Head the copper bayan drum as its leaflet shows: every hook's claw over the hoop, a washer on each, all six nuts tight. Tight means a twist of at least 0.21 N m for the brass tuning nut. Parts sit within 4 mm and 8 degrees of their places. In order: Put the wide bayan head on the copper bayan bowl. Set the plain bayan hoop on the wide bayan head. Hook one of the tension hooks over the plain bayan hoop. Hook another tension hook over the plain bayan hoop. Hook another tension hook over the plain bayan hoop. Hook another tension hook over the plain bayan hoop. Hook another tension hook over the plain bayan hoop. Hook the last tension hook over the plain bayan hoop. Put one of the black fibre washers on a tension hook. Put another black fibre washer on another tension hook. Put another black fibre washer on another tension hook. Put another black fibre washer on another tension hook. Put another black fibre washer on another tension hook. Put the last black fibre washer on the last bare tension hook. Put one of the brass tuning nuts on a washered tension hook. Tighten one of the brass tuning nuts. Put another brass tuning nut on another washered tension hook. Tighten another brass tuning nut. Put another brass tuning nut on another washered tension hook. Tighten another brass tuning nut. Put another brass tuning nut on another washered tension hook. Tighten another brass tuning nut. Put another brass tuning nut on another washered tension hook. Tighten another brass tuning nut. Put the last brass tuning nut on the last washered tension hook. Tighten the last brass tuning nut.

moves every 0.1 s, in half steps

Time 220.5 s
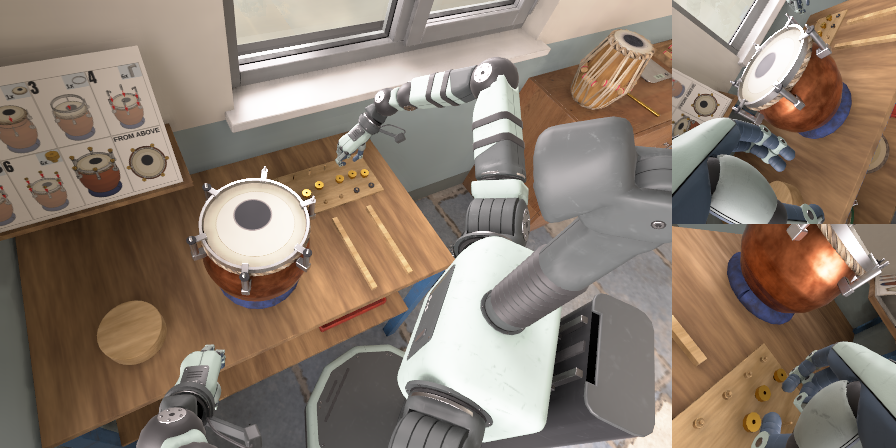C556 R539716441500600500416500446013t514521590i514558591m505536562r492534555e597620419 L474671282502600500509500400043t513488605i520433605m505433605r492466555e506625198

R558590531
R548580525
R533570516
R519562510
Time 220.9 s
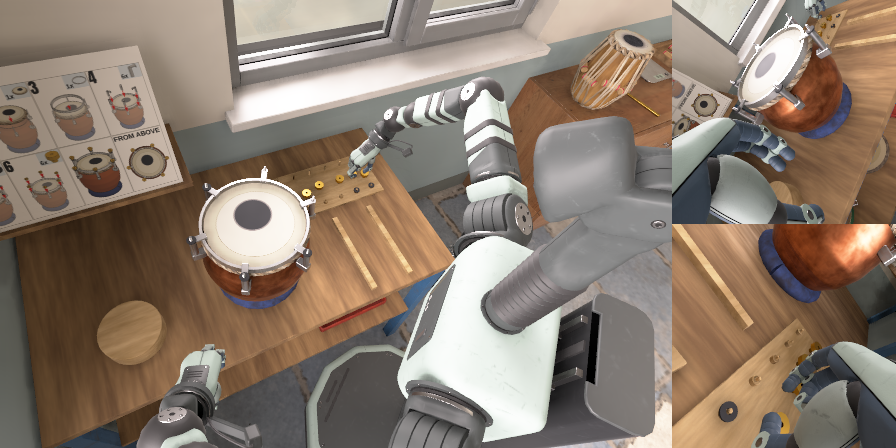C556 R550734446500600500416500446013t514521590i514558591m505536562r492534555e598635423 L474671282502600500509500400043t513488605i520433605m505433605r492466555e506625198

R509550502
R504536499
R501518498
hold
